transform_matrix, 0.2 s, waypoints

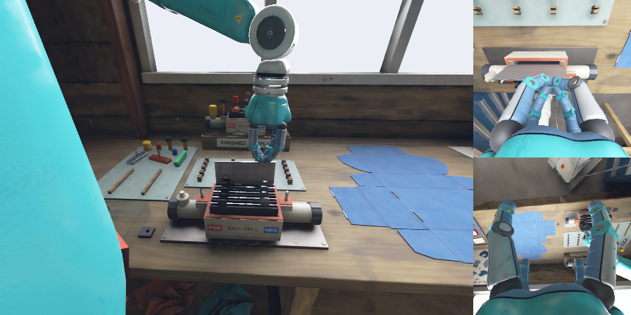R 418 29 480, 0 0 -100, 0 100 0, 126, tips 0 -73 123, 72 0 123, 0 72 123, -72 0 123. L 392 320 140, -2 1 -100, 100 7 -2, 0, tips 0 6 122, 6 0 122, 0 -7 122, -7 0 122. Base. Head 53 28. Camera 132 73 326, 54 70 -47, 79 -61 0
right matrix: -1.000 0.000 -0.001 0.418 0.000 1.000 0.000 0.029 0.001 0.000 -1.000 0.480; gripper: 0.126; thumb: 0.000 -0.073 0.123; index: 0.072 0.000 0.123; middle: 0.000 0.072 0.123; ring: -0.072 0.000 0.123
left matrix: -0.074 0.997 -0.016 0.392 0.997 0.074 0.010 0.320 0.011 -0.015 -1.000 0.140; gripper: 0.000; thumb: 0.000 0.006 0.122; index: 0.006 0.000 0.122; middle: 0.000 -0.007 0.122; ring: -0.007 0.000 0.122
base: 0.000 0.000 0.000
head: 0.917 0.489

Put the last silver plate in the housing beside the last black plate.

right matrix: -1.000 0.000 -0.001 0.418 0.000 1.000 0.001 0.029 0.001 0.001 -1.000 0.480
left matrix: -0.073 0.997 -0.023 0.394 0.997 0.074 0.012 0.319 0.013 -0.023 -1.000 0.128; thumb: 0.000 -0.017 0.103; index: -0.027 0.000 0.091; middle: 0.000 0.026 0.092; ring: 0.025 0.000 0.093
head: 0.910 0.483
